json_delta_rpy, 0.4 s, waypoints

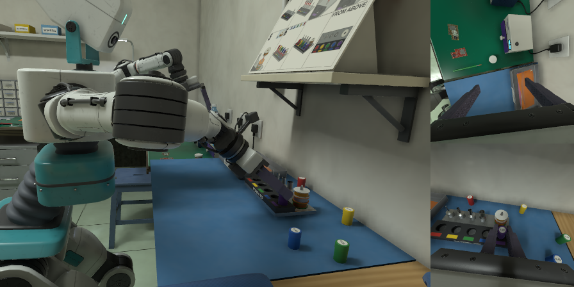R 535 -316 58, 76 -11 -64, -14 -99 0, 24. L 465 222 169, 37 -5 -93, 92 -13 37, 128. Base. Camera 111 -880 326, 37 91 -21, 93 -37 4

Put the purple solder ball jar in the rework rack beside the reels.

{"right": {"position": {"x": -0.1, "y": 0.0, "z": -3.3}, "rotation": {"roll": 0.1, "pitch": 0.2, "yaw": 0.0}, "grip": 0.14}, "left": {"position": {"x": -0.1, "y": -0.1, "z": 0.2}}}
